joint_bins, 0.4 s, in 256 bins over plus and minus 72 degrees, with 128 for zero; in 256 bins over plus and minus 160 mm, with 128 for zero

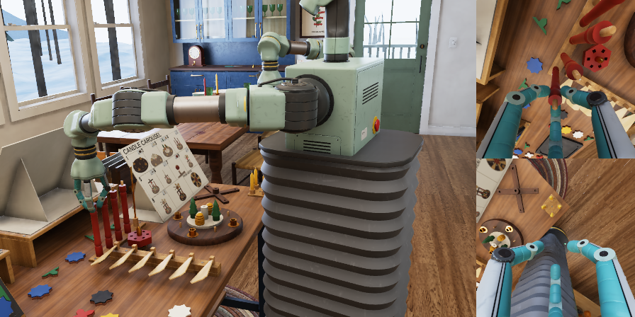R joints 114 69 -99 120 -117 120 -15, 389 -351 356, 0 0 -100, -90 -43 0, 44, tips 0 -30 146, 26 15 147, -26 15 147. L joints 91 29 -113 51 -100 86 -114, 642 309 176, 1 0 -100, -32 -95 0, 21, tips 0 18 147, 16 -9 147, -17 -10 147. Torso joints 486. Base. Camera -333 1087 672, 49 -82 -30, -86 -51 -3

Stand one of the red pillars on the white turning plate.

128 128 128 128 128 128 128 79 128 128 128 128 128 128 128 128 128 128 128 128 128 128 128 128 4 128 120 124 118 134 122 138 134 122 128 128 128 128
